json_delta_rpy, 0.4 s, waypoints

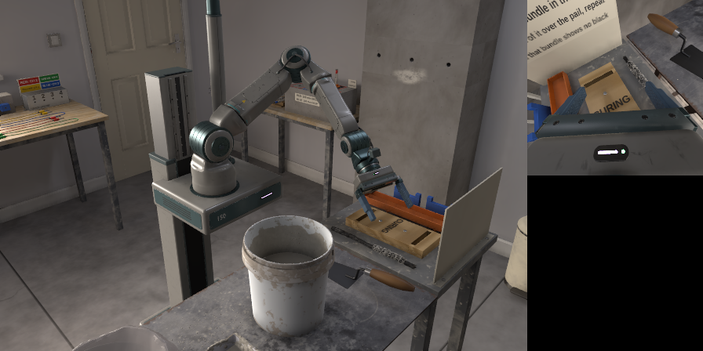R 602 194 941, 75 -24 -62, -40 -91 -13, 110. Base. Camera 1146 -819 1567, -65 63 -42, 70 71 -2

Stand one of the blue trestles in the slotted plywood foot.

{"arm": {"position": {"x": -55.6, "y": 143.3, "z": 32.9}, "rotation": {"roll": -1.8, "pitch": 8.4, "yaw": 16.2}}}
